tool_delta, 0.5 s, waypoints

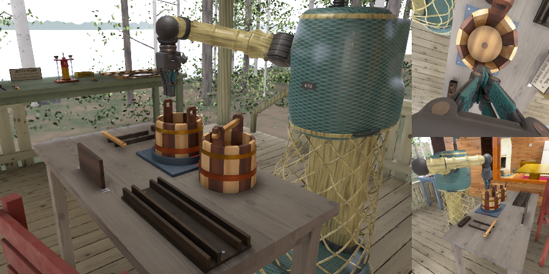R -138 239 1248, 0 100 0, -78 0 -62, 0. Base. Camera 1271, 0 32 95, 100 -1 0

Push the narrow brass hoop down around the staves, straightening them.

R501500504 B500500500
